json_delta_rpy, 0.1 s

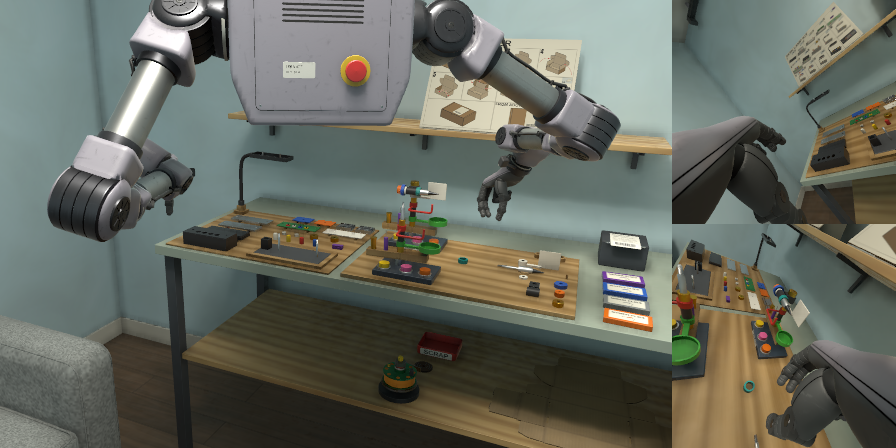R 412 -510 943, -12 6 -99, 95 31 -10, 37, tips 15 21 124, 23 73 125, 5 72 125, -11 40 66, -27 37 59. L 339 310 1030, 50 0 -86, -86 0 -50, 96, tips 15 12 123, 26 -105 124, 5 -106 125, -16 -106 122, -40 -102 103. Base. Camera -1011 89 1377, 95 -12 -30, -12 -99 2

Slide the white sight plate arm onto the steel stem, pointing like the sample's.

{"right": {"position": {"x": 0.8, "y": -20.0, "z": -12.9}, "rotation": {"roll": -0.3, "pitch": -0.7, "yaw": -0.6}}}
